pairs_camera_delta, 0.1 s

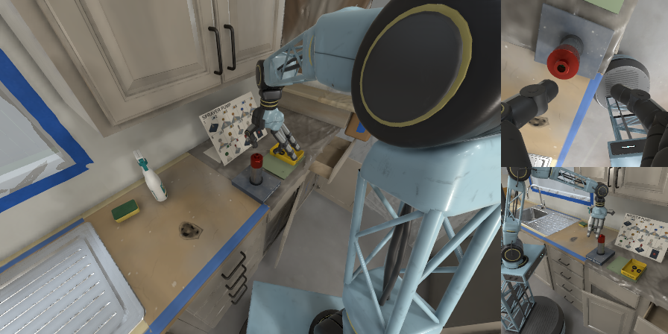R 61 -81 740, -1 72 70, 92 28 -28, 66, tips 0 -45 172, 30 124 157, 0 44 174, -30 125 157. Base. Head 10 44. Camera 1640, 0 -72 -70

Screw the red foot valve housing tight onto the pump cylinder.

position x=+16 y=-1 z=-18 rotation rx=+0.0 ry=-9.3 rz=-9.1 grip=+1 thumb thumb_x=+0 thumb_y=+0 thumb_z=+0 index index_x=+0 index_y=+0 index_z=+0 middle middle_x=+0 middle_y=+0 middle_z=+0 ring ring_x=+0 ring_y=+0 ring_z=+0 | base forward=+0 left=+0 turn_left=+0.0
